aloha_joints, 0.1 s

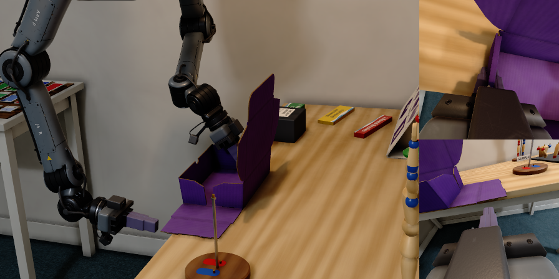R joints -39 1 -2 58 5 63 4, 143 -248 -11, 99 0 -14, 0 -100 0, 0. L joints -2 27 -79 97 53 -51 33, 272 90 26, 56 0 -83, 0 -100 0, 14. Torso joints 689. Base. Camera 810 -1533 730, -34 87 -35, 94 35 -5
[-0.037, 0.476, -1.376, 1.702, 0.923, -0.885, 0.575, 0.15, -0.687, 0.013, -0.042, 1.017, 0.095, 1.101, 0.072, 0.00, 0.689, 0.000, 0.000, 0.000]

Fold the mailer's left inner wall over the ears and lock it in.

[-0.038, 0.477, -1.386, 1.706, 0.951, -0.872, 0.555, 0.11, -0.689, 0.014, -0.042, 1.020, 0.095, 1.099, 0.072, 0.05, 0.689, 0.000, 0.000, 0.000]
